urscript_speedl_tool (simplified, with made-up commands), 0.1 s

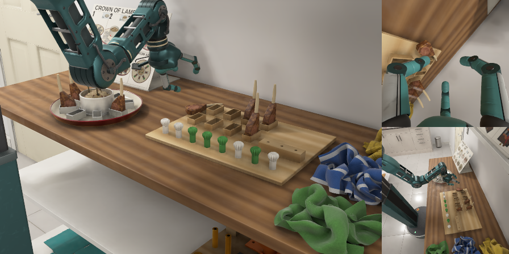R -31 415 1350, 43 68 60, 34 -74 58, 71, tips 0 -45 153, 37 21 153, -38 22 152. Base. Camera 1415, 0 40 92, 100 1 0

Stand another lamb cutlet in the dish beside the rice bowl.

speedl(in_tool([-0.019, 0.009, 0.047, 0.19, -0.49, 1.03]), a=5)
rq_move(125)
set_thumb([0.000, 0.000, 0.000])
set_index([0.000, 0.000, 0.000])
set_middle([0.000, 0.000, 0.000])
set_base([0.000, 0.000, 0.00])
